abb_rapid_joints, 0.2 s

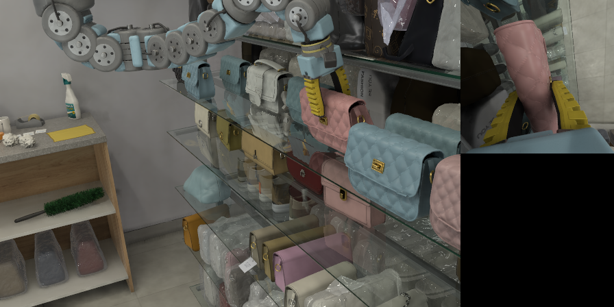R joints 22 30 22 9 13 -40 -148, 581 -536 1391, 22 0 -97, -97 0 -22, 51. Torso joints 538. Base. Camera -52 -1538 1712, 33 88 -33, 92 -38 -10
MoveAbsJ [22.2,30.0,21.7,8.8,13.5,-39.7,-148.4], vmax, fine, tool0;
g_MoveTo 51.3;
Set_torso [537.7];
Set_base [0.0,0.0,0.0];

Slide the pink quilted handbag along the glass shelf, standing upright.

MoveAbsJ [21.4,31.9,20.6,6.8,2.1,-39.5,-151.4], vmax, fine, tool0;
g_MoveTo 41.6;
Set_torso [535.0];
Set_base [0.2,0.0,0.0];
